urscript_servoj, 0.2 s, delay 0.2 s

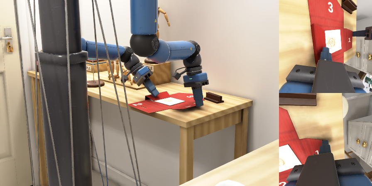R joints 3 -9 94 -12 -86 15, 367 -276 24, -2 -21 -98, -28 -94 21, 0. L joints -23 -4 82 40 -61 -21, 387 -50 31, 9 -65 -75, -51 -68 53, 0. Torso joints 805. Base. Camera -1030 -946 470, 80 55 -25, 57 -82 -2
servoj([0.0448, -0.1565, 1.6432, -0.2138, -1.5049, 0.2578]) # right
rq_move(255) # right
servoj([-0.3954, -0.0745, 1.4253, 0.7058, -1.0609, -0.3675]) # left
rq_move(255) # left
set_torso([0.805])
set_base([0.000, 0.000, 0.0000])

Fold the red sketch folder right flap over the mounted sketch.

servoj([-0.0225, -0.2809, 1.7899, -0.2668, -1.3459, 0.4035]) # right
rq_move(254) # right
servoj([-0.3995, -0.0681, 1.4059, 0.7031, -1.0505, -0.3714]) # left
